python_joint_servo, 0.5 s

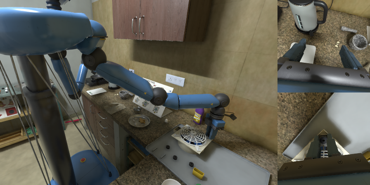R joints 55 55 41 0 -96 170, 444 -737 823, 0 0 -100, -71 -71 0, 21. L joints 28 10 134 27 -104 158, 513 339 957, 70 -12 -71, -16 -99 0, 94. Torso joints 567. Base. Camera -283 -775 1326, 73 57 -39, 63 -78 3
right.servo_j([0.961, 0.951, 0.722, -0.001, -1.676, 2.965])
right.gripper.move(0.021)
left.servo_j([0.495, 0.170, 2.344, 0.466, -1.816, 2.764])
left.gripper.move(0.094)
torso.move(0.567)
base.move(0.000, 0.000, 0.000)

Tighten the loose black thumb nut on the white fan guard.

right.servo_j([0.960, 0.952, 0.736, -0.001, -1.690, 2.965])
right.gripper.move(0.036)
